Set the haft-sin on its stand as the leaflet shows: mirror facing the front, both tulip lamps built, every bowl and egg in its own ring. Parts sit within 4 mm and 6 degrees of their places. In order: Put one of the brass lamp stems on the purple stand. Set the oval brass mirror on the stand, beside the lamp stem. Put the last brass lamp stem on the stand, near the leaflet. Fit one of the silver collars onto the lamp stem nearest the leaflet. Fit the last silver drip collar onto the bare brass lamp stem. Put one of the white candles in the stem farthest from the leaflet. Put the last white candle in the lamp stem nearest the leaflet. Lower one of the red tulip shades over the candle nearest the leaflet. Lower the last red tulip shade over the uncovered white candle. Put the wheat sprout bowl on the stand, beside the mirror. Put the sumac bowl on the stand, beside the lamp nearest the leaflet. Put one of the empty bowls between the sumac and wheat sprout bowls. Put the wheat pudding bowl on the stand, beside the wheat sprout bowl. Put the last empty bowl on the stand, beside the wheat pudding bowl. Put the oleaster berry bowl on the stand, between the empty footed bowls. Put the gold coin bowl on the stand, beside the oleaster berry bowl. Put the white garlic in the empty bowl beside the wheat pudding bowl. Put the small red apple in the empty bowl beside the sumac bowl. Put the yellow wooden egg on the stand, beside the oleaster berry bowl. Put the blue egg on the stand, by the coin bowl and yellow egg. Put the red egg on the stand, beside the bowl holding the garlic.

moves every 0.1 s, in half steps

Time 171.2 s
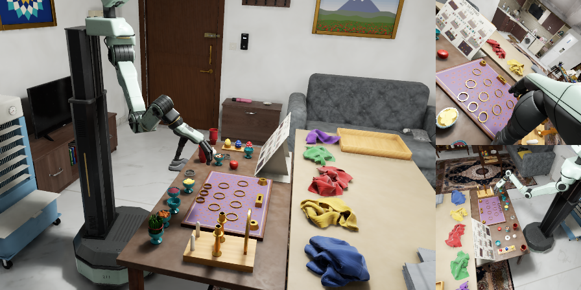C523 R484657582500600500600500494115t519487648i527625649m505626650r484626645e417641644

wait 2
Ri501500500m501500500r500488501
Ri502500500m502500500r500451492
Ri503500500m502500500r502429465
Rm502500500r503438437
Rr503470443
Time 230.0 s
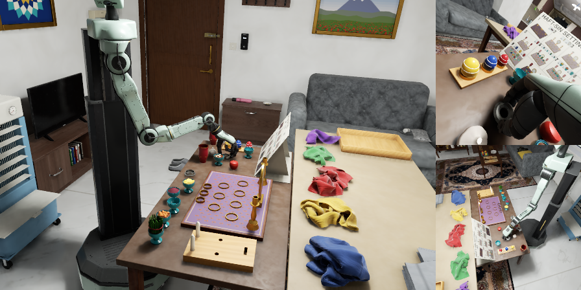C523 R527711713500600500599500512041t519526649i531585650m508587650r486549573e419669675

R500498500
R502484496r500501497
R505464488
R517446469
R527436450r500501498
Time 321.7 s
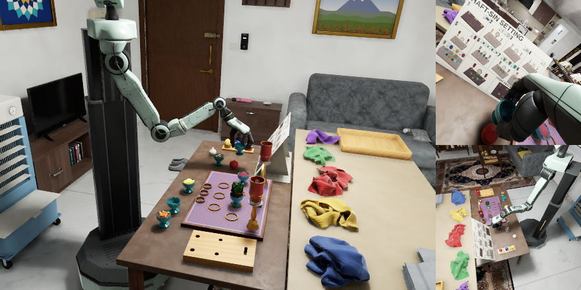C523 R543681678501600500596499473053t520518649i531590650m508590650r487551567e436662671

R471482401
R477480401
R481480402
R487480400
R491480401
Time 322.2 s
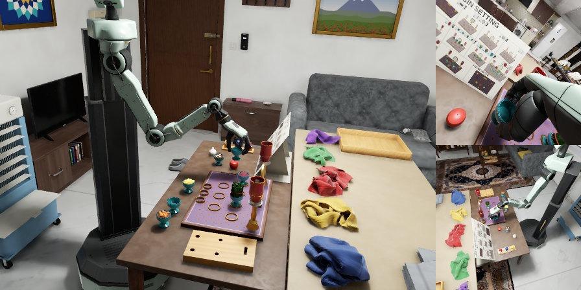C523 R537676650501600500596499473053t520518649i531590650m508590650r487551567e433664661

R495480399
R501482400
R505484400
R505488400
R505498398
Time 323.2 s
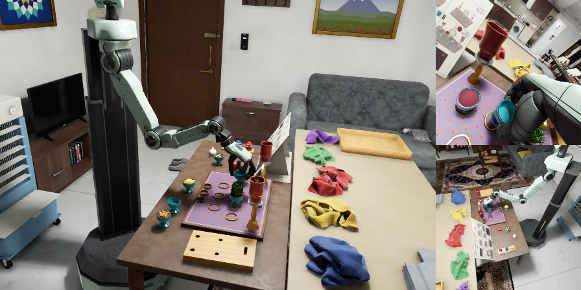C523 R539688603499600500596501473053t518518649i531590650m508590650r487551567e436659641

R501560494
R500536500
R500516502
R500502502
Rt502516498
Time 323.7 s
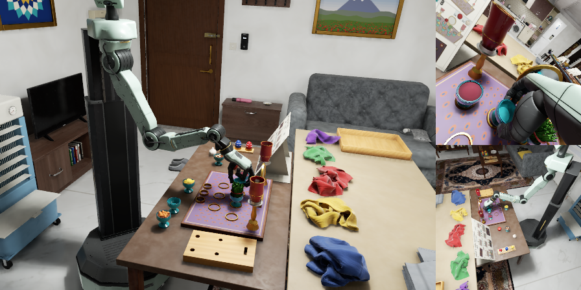C523 R539695603500600500596500473053t518518649i531590650m508590650r487551567e434661642

hold
R502502502
R504504502500500498500
R504506502
R500510500
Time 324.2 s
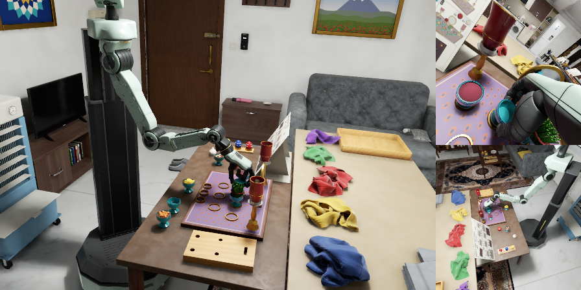C523 R540696603501600500596499473053t519518649i531590650m508590650r487551567e434661642

R500510500
R500510500
R500510500
R500510500
hold
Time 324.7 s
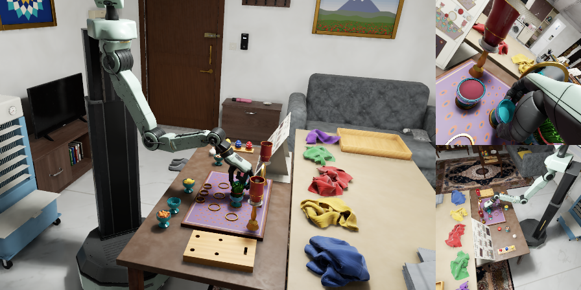C523 R540699603501600500596499473053t519518649i531590650m508590650r487551567e433661642

R498502502
hold
hold
R500500500t501512499i500495499m500494499
R500502500t500503500i500498500m500498500
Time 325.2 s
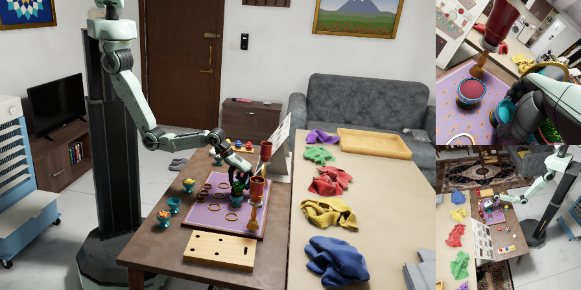C523 R540699603501600500596499473053t519518649i531590650m508590650r487551567e433661642

R500500500t500499500i500501500m500501500
hold
R500498500t500499500i500501500m500501500
R500492500i500501500m500501500
R500474500t500497500i500504500m500503500
R498458504t500494500i500509500m500508500r500499504
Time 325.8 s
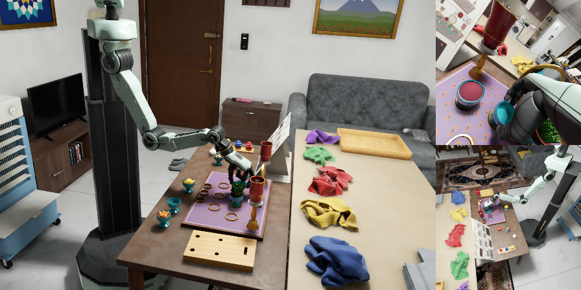C523 R540695603501600500596499473060t519515649i531594650m508594650r487551567e433661642

R494450520t501492500i500511500m500510500r500499506
R488450541r500499506
R480456568t501498500r500499507
R474466590r500499506
R473474600t500501500r500499505
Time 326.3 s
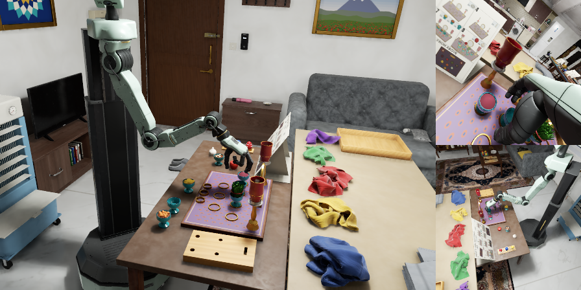C523 R535683621502600499596498472075t520508649i531603650m508603650r487549578e431663648

R471482602r500499503
R470488604
R470494606
R470500604
R470506604502498502500
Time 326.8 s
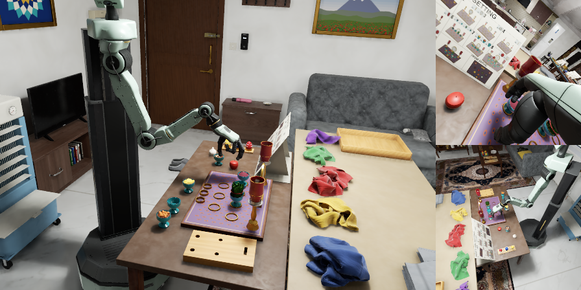C523 R527681649502600499596498473075t520509649i531603650m508603650r487548580e423668659

R471512604
R471518604
R471524602
R473528600
R473534598
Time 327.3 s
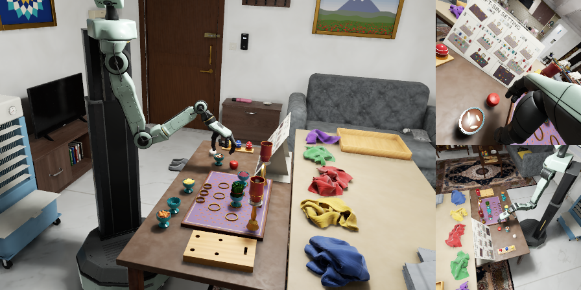C523 R519687678501600499596499473075t520509649i531603650m508603650r487548580e414671667

R474538588
R480538562
R491534535
R497520516502500502500
hold
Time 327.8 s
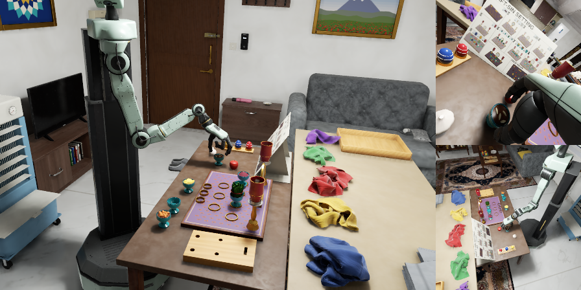C523 R515695690500600500596500473075t520509649i531603650m508603650r487548580e409672670

R500500500
hold
R500502500
R500516500
R500532500
R500538500
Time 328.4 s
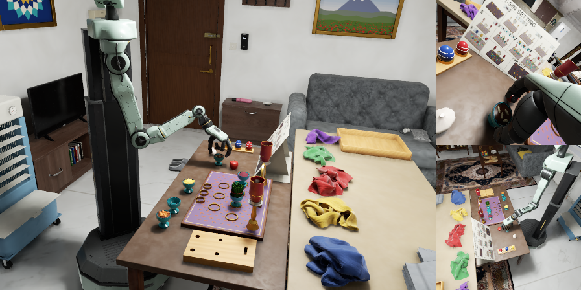C523 R515699690500600500596500473075t520509649i531603650m508603650r487548580e408672670

R500536500
R500522500
hold
hold
hold
Rt500503500i500498500m500496500
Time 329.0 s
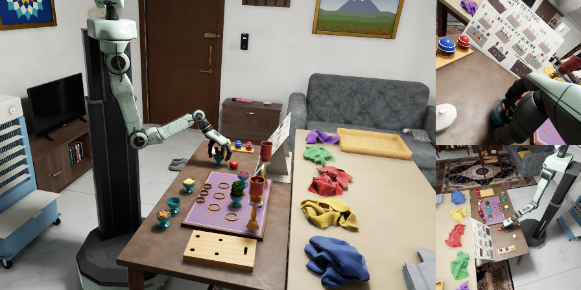C523 R515704690500600500596500473075t520509649i531603650m508603650r487548580e407672669

Rt500505500i500497500m500495500
Rm500495500
Rt500504500i500496500m500494500
Rt500504500i500496500m500494500
Rt500504500i500496500m500494500
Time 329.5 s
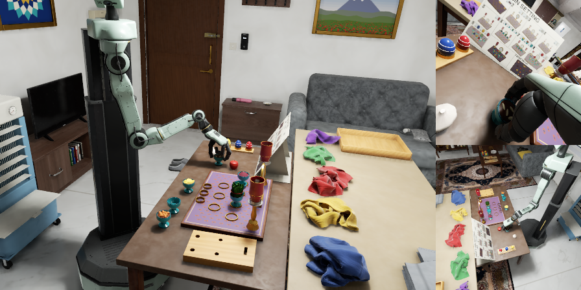C523 R515704690500600500596500473061t520515649i531598650m508594650r487548580e407672669

Rt500504500i500495500m500494500
Rt500504500i500495500m500494500
Rt500504500i500495500m500499500
Rt500499500i500494500
Ri500493500
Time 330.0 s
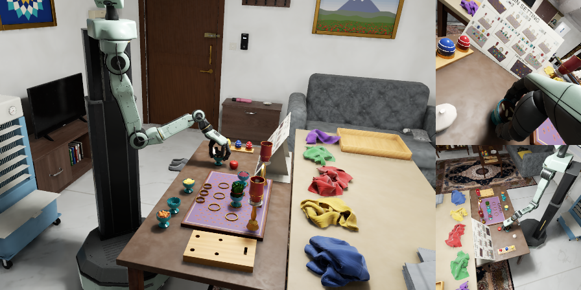C523 R515704690500600500596500473055t520517649i531591651m508591651r487548580e407672669

Rt500503500i500498500m500497499
Rt500511499i499497499m500494498r500500498
R500500500t501518498i499495499m500492498r500500496
Rt501518497i499493498m500492498
Rt501518497i499492498m500491498r500500496
Rr500500497
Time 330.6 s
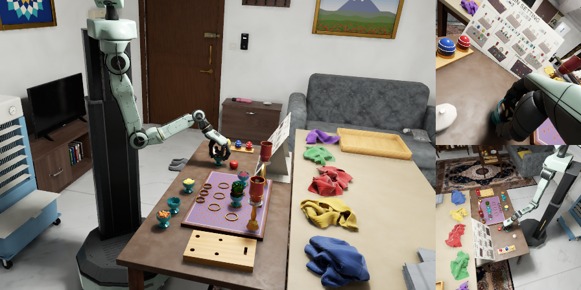C523 R515704690500600500596500473052t520519649i531590650m508589650r487548575e407672669

Rr500500497
Ri499492499r500501497
R500488500
R500470498r500501497
R499450484500502500500
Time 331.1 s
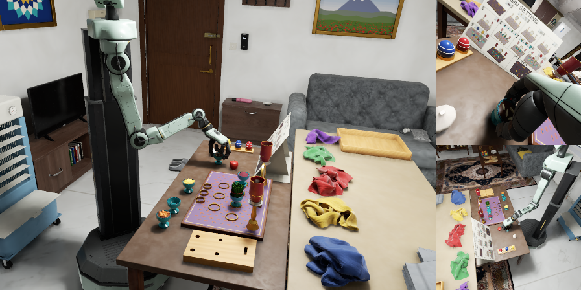C523 R515701690500600500596500473052t520519649i531590650m508589650r487549571e408672669

R496432459500508500500r500501497
R494430435500512500500
R493444417500516500500
R495458405498520502500r500502499
R493466401498520502500
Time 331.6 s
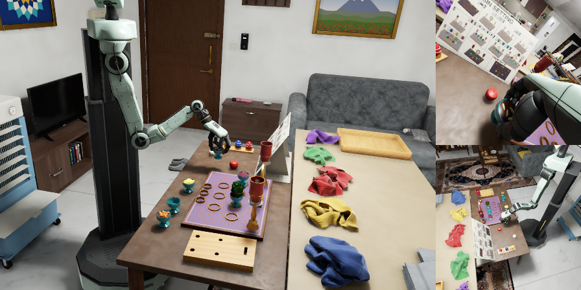C523 R514685672500600500592500461052t520519649i531590650m508589650r487551568e411671667

R493470397498520500500
R493472397498518500500
R493474397500518500500
R495476397500518500500
R495478395498518502500
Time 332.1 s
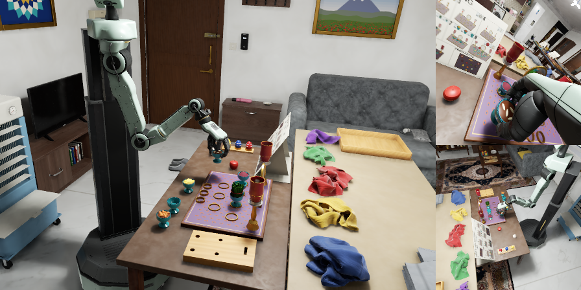C523 R512677643501600501584500446052t520519649i531590650m508589650r487552567e414671661

R495480395498516502500
R497482395498516500500
R499484396498518500500
R501484398498518500500
R501488398498518500500
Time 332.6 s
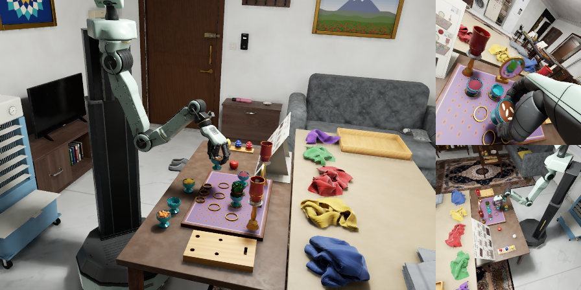C523 R511673614500600501574500433052t520519649i531590650m508589650r487552567e421668652

R503490396498518500500
R506492394498518500500
R507496396498518500500
R513502397498520500500
R521510400498522500500
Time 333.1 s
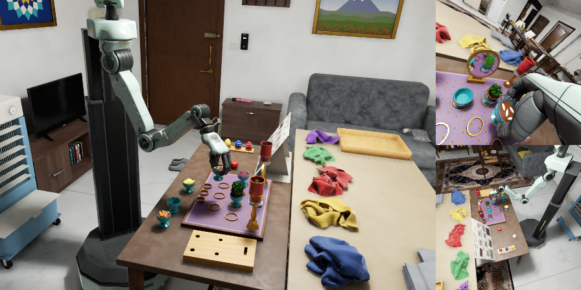C523 R513672585500600501561501421052t520519649i531590650m508589650r487552567e429662640

R529520402496522500500
R538530409496522498500
R547542420498522498500
R548554432498520498500
R545566442496518498500
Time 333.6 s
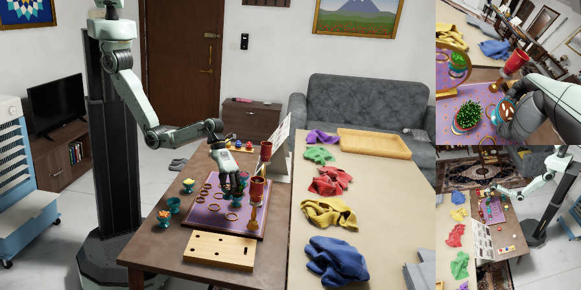C523 R524682561500600501543501410052t520519649i531590650m508589650r487552567e439654630

R534566459496514500500
R518556480
R509536495498502498500
R502516502
hold
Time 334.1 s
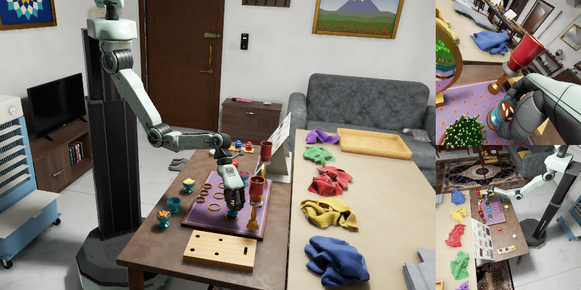C523 R529694554500600500537501407052t520519649i531590650m508589650r487552567e443651627

R500500502498500498500
hold
hold
R500500500498500502500
R500504498498500504500
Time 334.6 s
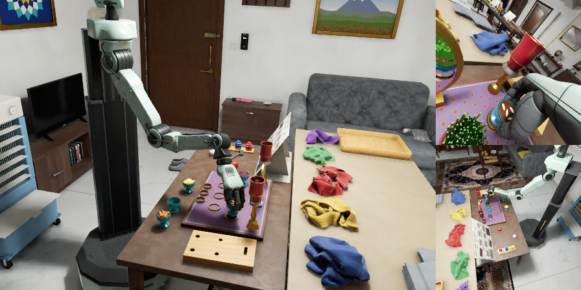C523 R529694554500600499537499407052t520519649i531590650m508589650r487552567e442651628

R500508498498500504500
R500510500
R500510500
R498510500
R498510500
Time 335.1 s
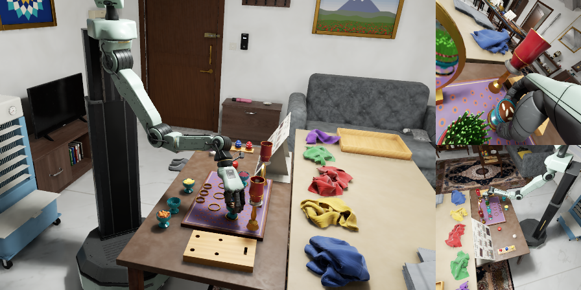C523 R529697554498600498537499407052t520519649i531590650m508589650r487552567e443651628

R500510500
R500506500
R500502500
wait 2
R500500500t500511499i500495500m500494499
R500502500t500502500i500499500m500498500
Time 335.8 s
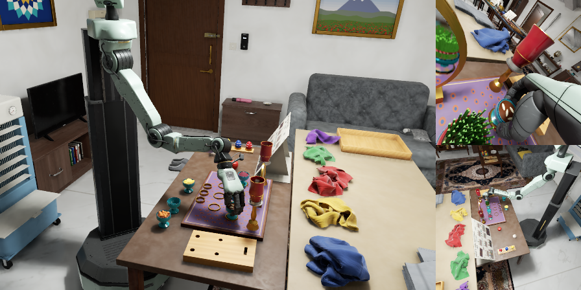C523 R529699554498600498537499407052t520519649i531591650m508590650r487552567e442651628

R500500500t500499500i500501500m500501500
hold
R500496500t500499500i500501500m500501500
R500490500i500501500m500501500
R500476500t500497500i500504500m500504500
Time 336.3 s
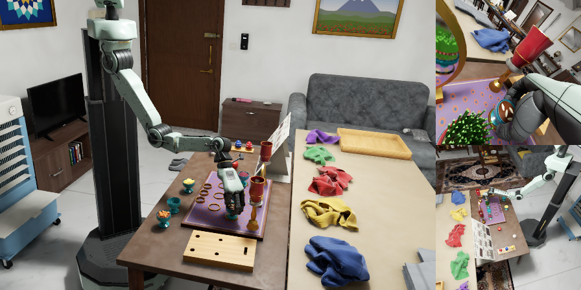C523 R529698554498600498537499407056t520516649i531592650m508591650r487552567e442651628

R496464502t500493500i500507500m500509500r500498504
R484460505t500491500i500510500m500511500r500497508
R465464507t500495500r500497508
R437472512r500498507
R410484520502500500500r500499505
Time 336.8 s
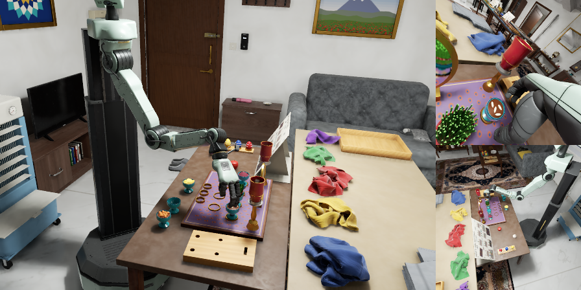C523 R521688556499600497537498407075t520509649i531603650m508603650r487549576e437655630

R398496523
R398502523502500500500i499500500
R398506523
R398508521502500500500
R398510523
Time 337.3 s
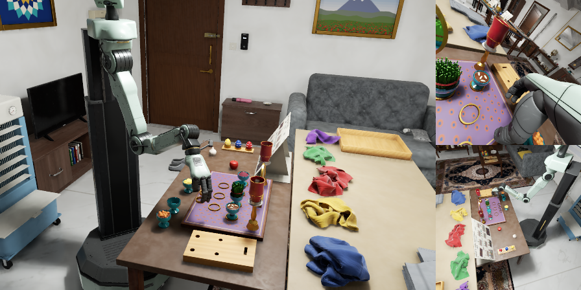C523 R492688562500600498537498407075t520509649i530603650m508603650r487548579e417667639

R398510523
R400516521
R408520520502502500500
R432526514
R459526508502500502500
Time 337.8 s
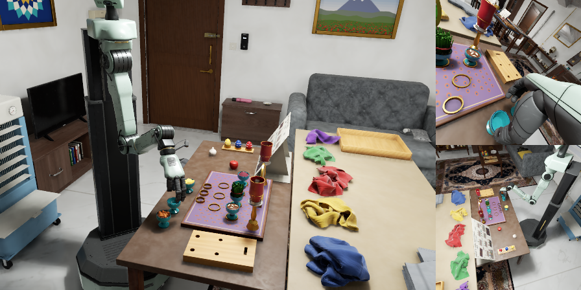C523 R467692568501600499536499407075t520509649i530603650m508603650r487548579e399673651

R484518505
hold
R500500500
hold
hold
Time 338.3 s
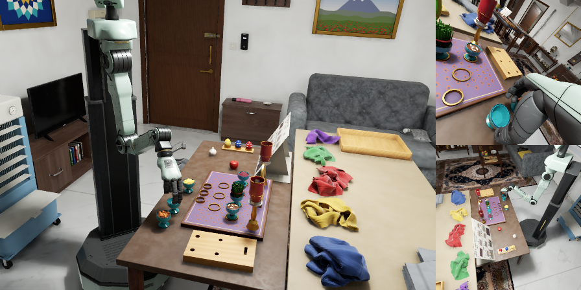C523 R465695568500600499537499407075t520509649i530603650m508603650r487548579e397673653

hold
R500518500
R502536500
R500540500
R500536500
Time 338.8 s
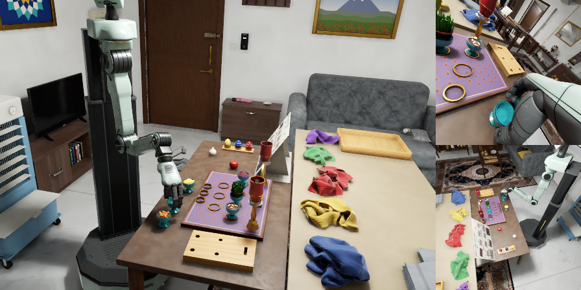C523 R465701568500600500537500407075t520509649i530603650m508603650r487548579e396673654

R500522500
R500506500
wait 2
Rt500502500i500499500m500498500
Rt500505500i500495500m500495500
hold
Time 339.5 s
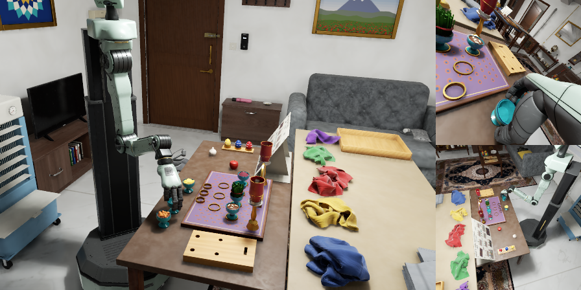C523 R465704568500600499537499407069t520512649i530600650m508600650r487548579e395673655

Rt500505500i500495500m500495500
Rt500504500i500495500m500495500
Rt500504500i500495500m500494500
Rt500504500i500495500m500494500
Rt500504500i500495500m500494500
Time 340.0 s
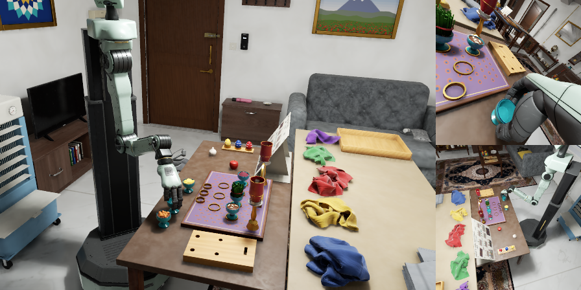C523 R465704568500600499537499407057t520517649i530593650m508592650r487548579e395673655

Rt500499500i500495500m500494500
Rt500502500i500499500m500498499
Rt500509499i500498499m500497498r500500498
Rt501516498i500496499m500496498r500500496
Rt501517498i500494499m500494498
Rt501516498i499492499m500491498r500500496
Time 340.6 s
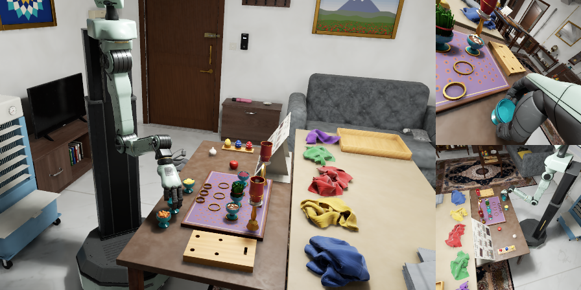C523 R465704568500600499537500407053t520519648i531592650m508591650r487548576e395674655

Ri499491499r500500497
Rr500500497
Rt500516498r500501497
R500496500
R502480500i499492499r500501497
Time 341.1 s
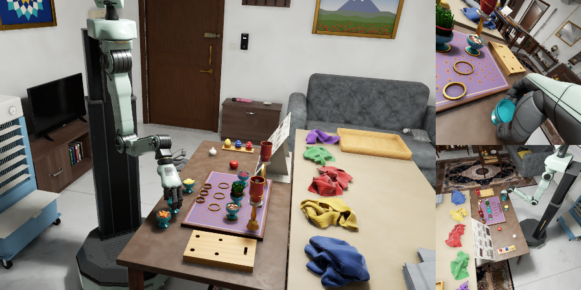C523 R465703568500600499537500407053t520519649i531591650m508590650r487549571e395673655

R510462501
R532448503t501516498r500501497
R556444505
R580458505502502500500
R596476505r499502499
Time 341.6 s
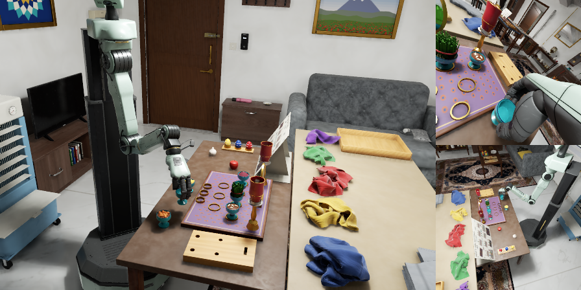C523 R477691569500600500536500407053t520519649i531591650m508590650r487550568e405672648

R602488507
R602496507
R598504507
R590512506
R566520506
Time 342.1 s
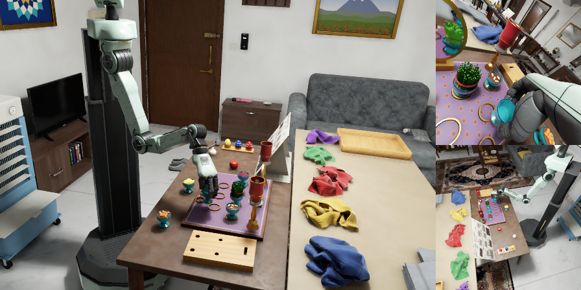C523 R505691571499600500536501407053t520519649i531591650m508590650r486552567e423665641

R538522503
R516514501
hold
hold
hold
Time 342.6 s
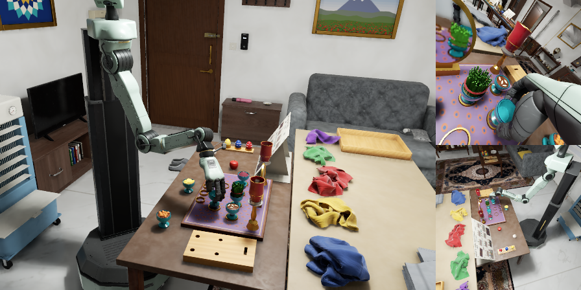C523 R510694571500600500536500407053t520519649i531591650m508590650r486552567e425664640

hold
R500502498
R498504498500500498500
R498506500
R498510500
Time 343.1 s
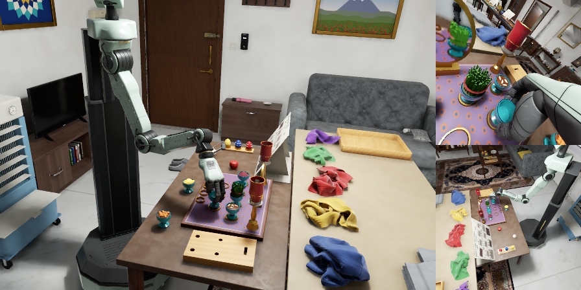C523 R510696571501600500536500407053t520519649i531591650m508590650r486552567e424665641

R500510500
R500510500
R500510500
R500510500
R500506500
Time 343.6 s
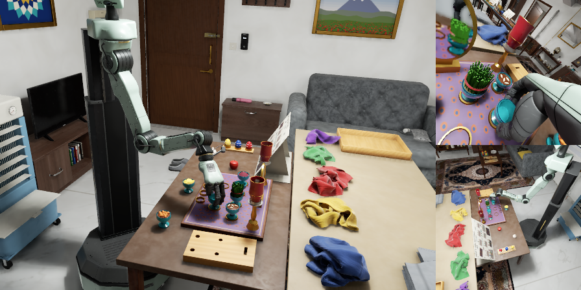C523 R510698571501600500536500407053t520519649i531591650m508590650r486552567e424665641

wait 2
R498502500t501509499i500496499m500496499
Rt500501500i500499500m500499500
Rt500499500i500501500m500501500
R500500500
R500498500t500499500i500501500m500501500
R500492500i500501500m500501500
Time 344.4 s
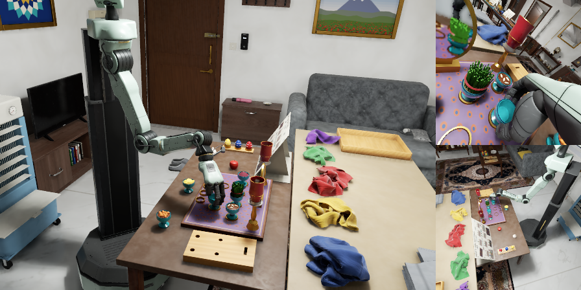C523 R509698571501600500536500407057t520516649i531593650m508592650r486552567e424665641

R500478500t500496500i500505500m500505500
R498464500t500493500i500508500m500509500r500498505
R490460495t500492500i500509500m500510500r501496508
R477462488t500495500r501497509
R452472474r500499507
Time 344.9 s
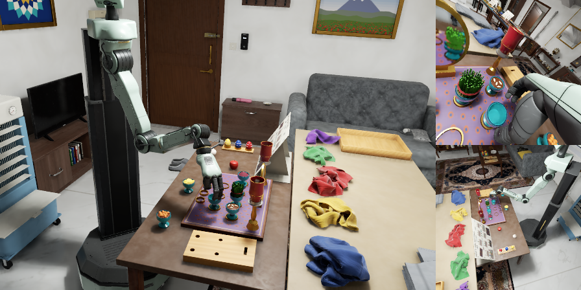C523 R506689569501600500536500407075t520509649i531602650m508603650r487548576e424665640

R429482459r500500505
R418490454
R414496452500500502500
R414500452t500501500
R414504452
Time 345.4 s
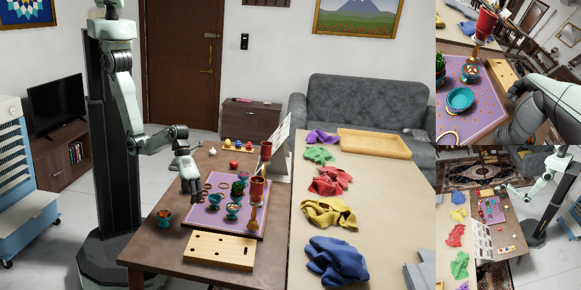C523 R483687556501600500536500407075t520509649i531603650m508603650r487548579e414668638

R416506452
R416508454
R418512454
R426516457
R447522469
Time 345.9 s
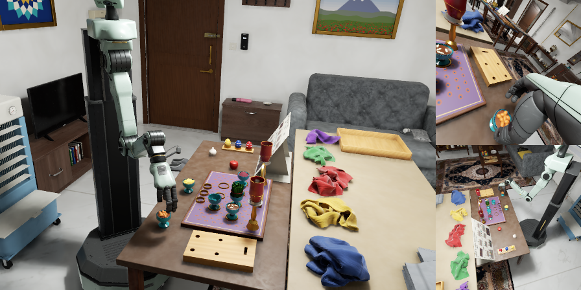C523 R461691544501600500536500407075t520509649i531603650m508603650r487548579e405669637

R469524483
R487514493
hold
hold
R502520502498498502500
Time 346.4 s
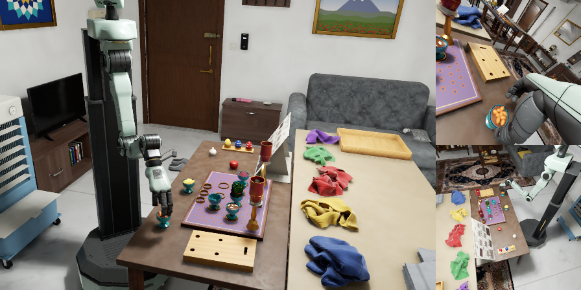C523 R458694542500600500536500407075t520509649i531603650m508603650r487548579e403670637

R502540502
R500548502
R500542500
R500524500
hold
